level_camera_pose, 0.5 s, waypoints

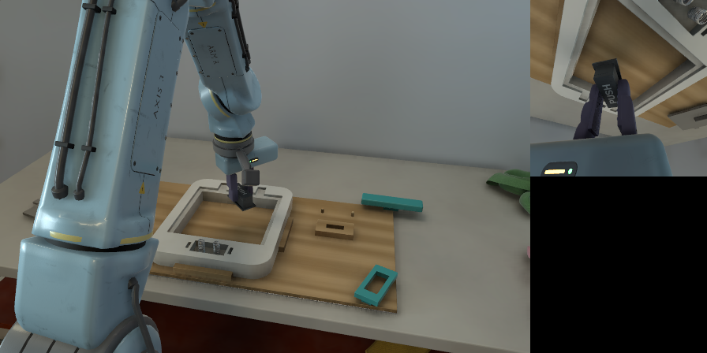R -48 410 722, 2 100 8, -85 6 -53, 19. Base. Camera 507, 0 46 89, 100 -1 0
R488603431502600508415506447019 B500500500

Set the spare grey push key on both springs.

R481602414497599511453508412000
